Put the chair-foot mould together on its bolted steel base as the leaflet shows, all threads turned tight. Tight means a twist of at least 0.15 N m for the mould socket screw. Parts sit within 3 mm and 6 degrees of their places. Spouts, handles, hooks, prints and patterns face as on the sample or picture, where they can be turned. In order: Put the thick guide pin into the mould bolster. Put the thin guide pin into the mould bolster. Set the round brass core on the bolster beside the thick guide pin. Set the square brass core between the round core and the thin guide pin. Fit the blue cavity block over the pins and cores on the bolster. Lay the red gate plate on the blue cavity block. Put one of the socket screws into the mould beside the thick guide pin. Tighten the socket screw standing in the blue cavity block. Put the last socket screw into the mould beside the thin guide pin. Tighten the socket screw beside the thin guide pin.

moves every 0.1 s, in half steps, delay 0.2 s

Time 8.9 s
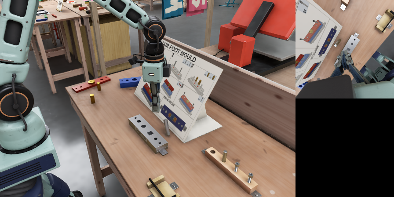C532 R503620431501600499476500403000e431503417

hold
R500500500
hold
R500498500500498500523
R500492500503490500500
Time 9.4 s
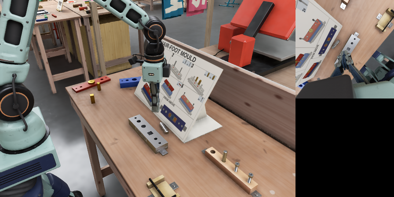C532 R503621431500600500476500403000e431503417

R503486500507482501500
R506482500510474504500
R509482503511468503500
R511484505513466501500
R514486505513466501500
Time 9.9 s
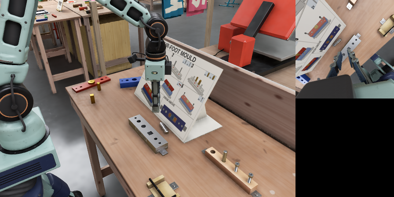C532 R504617431498600505492505400023e431503415

R518490504513466501500
R520494505513466501500
R520496505514466500500
R520500505516466498500
R520506505514466497500
